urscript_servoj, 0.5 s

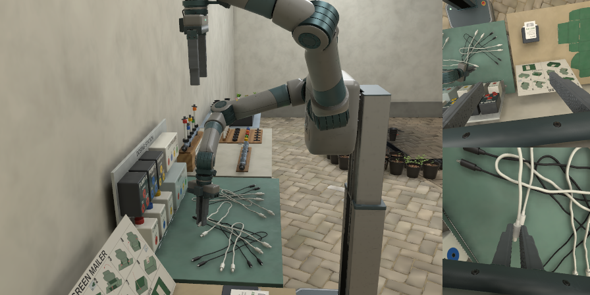R joints 77 0 -109 83 74 -62 26, 556 147 61, 8 15 -99, -89 46 0, 13. L joints -12 135 28 75 132 -109 9, 479 511 713, 0 0 -100, 0 100 0, 128. Torso joints 827. Base. Camera 288 1671 887, 11 -94 -31, -99 -11 -3
servoj([1.3443, -0.0030, -1.8941, 1.4486, 1.2895, -1.0761, 0.4610]) # right
rq_move(229) # right
servoj([-0.2024, 2.3578, 0.4945, 1.3128, 2.3018, -1.8978, 0.1543]) # left
rq_move(0) # left
set_torso([0.827])
set_base([0.000, 0.000, 0.0000])

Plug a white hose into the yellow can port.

servoj([1.3425, 0.1146, -1.8419, 1.4584, 1.1685, -1.1791, 1.2011]) # right
rq_move(255) # right
servoj([-0.2023, 2.3573, 0.4942, 1.3110, 2.3009, -1.8991, 0.1524]) # left
set_base([0.000, 0.000, -0.0002])
